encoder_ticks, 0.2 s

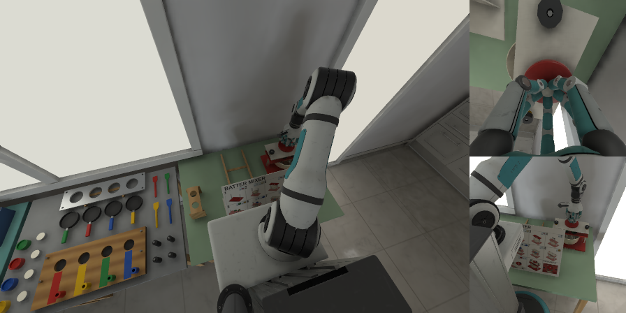R joints 34 48 93 0 39 6, 537 -321 989, 0 0 -100, 76 -64 0, 16, tips 0 -15 146, 14 -4 146, 9 13 146, -10 13 145, -15 -5 146. Torso joints 860. Base. Camera 11 165 1794, 54 -16 -83, -28 -96 0
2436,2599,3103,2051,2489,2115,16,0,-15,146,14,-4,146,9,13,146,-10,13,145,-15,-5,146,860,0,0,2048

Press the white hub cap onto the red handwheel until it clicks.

2436,2607,3101,2051,2483,2115,1,0,5,134,-12,4,127,-8,-11,126,6,-9,126,12,5,126,860,0,0,2048
